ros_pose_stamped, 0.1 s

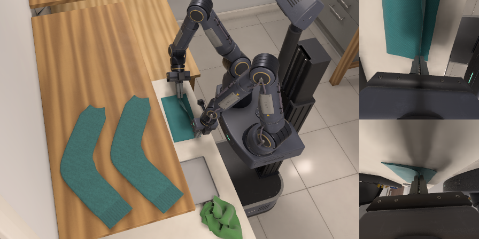R 334 -216 26, 15 74 -65, -98 0 -22, 2. L 324 22 19, 25 -10 -96, -97 0 -25, 2. Base. Camera 724 866 1466, -20 -54 -82, -95 30 3
right_pose: {position: {x: 0.3338, y: -0.2156, z: 0.0264}, orientation: {x: -0.673, y: 0.611, z: 0.216, w: 0.357}}
right_gripper: {position: 0.0019}
left_pose: {position: {x: 0.3244, y: 0.0220, z: 0.0193}, orientation: {x: -0.696, y: 0.705, z: -0.127, w: 0.053}}
left_gripper: {position: 0.0019}
base: {forward: 0.0000, left: 0.0000, turn_left: 0.000}

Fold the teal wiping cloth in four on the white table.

right_pose: {position: {x: 0.3310, y: -0.2165, z: 0.0260}, orientation: {x: -0.674, y: 0.609, z: 0.214, w: 0.360}}
right_gripper: {position: 0.0003}
left_pose: {position: {x: 0.3242, y: 0.0224, z: 0.0187}, orientation: {x: -0.696, y: 0.705, z: -0.127, w: 0.054}}
left_gripper: {position: 0.0003}
